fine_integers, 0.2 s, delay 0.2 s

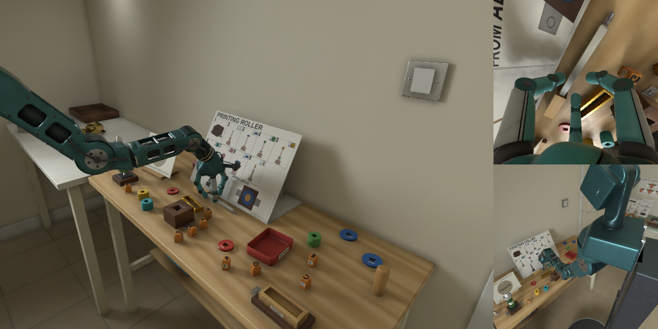R 589 -229 816, 6 -2 -100, -96 27 -6, 38, tips 0 -28 152, 24 14 153, -24 14 153. Base. Camera -165 -779 1351, 80 44 -41, 49 -87 2
58917,-22871,81606,-18747,24732,-749,3842,0,-2758,15243,2379,1374,15265,-2379,1373,15265,0,0,0

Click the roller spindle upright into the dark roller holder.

58950,-22890,79582,-18752,24727,-757,3846,0,-2822,15289,2416,1380,15275,-2415,1379,15275,0,0,0
